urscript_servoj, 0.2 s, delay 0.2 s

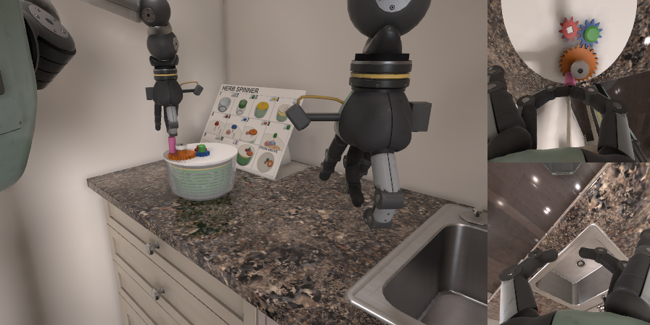R joints 120 -3 -119 75 -68 38 75, 564 41 200, -2 1 -100, -4 100 1, 30, tips 0 -25 129, 23 103 129, 0 22 131, -23 102 130. L joints 41 134 -55 130 -65 20 -147, 211 558 176, 0 1 -100, 38 -92 0, 0, tips 0 10 129, 23 -97 134, 0 -4 130, -23 -97 133. Torso joints 798. Base. Camera 436 -333 386, -3 95 -31, 100 3 -2
servoj([2.0915, -0.0558, -2.0773, 1.3052, -1.1815, 0.6555, 1.3158]) # right
rq_move(194) # right
set_thumb([0.000, -0.025, 0.129]) # right
set_index([0.023, 0.103, 0.129]) # right
set_middle([0.000, 0.022, 0.131]) # right
set_ring([-0.023, 0.102, 0.130]) # right
servoj([0.7163, 2.3320, -0.9648, 2.2631, -1.1360, 0.3514, -2.5601]) # left
rq_move(255) # left
set_thumb([0.000, 0.010, 0.129]) # left
set_index([0.023, -0.097, 0.134]) # left
set_middle([0.000, -0.004, 0.130]) # left
set_ring([-0.023, -0.097, 0.133]) # left
set_torso([0.798])
set_base([0.000, 0.000, 0.0000])

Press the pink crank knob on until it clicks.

servoj([2.0904, -0.0661, -2.0806, 1.2927, -1.1832, 0.6613, 1.3128]) # right
rq_move(193) # right
set_middle([0.000, 0.023, 0.131]) # right
set_ring([-0.023, 0.103, 0.129]) # right
servoj([0.7115, 2.3063, -0.9997, 2.2541, -1.1148, 0.3182, -2.5621]) # left
set_thumb([0.000, -0.001, 0.122]) # left
set_index([0.023, -0.088, 0.140]) # left
set_middle([0.000, 0.013, 0.118]) # left
set_ring([-0.023, -0.090, 0.139]) # left
set_base([0.000, 0.000, 0.0003])
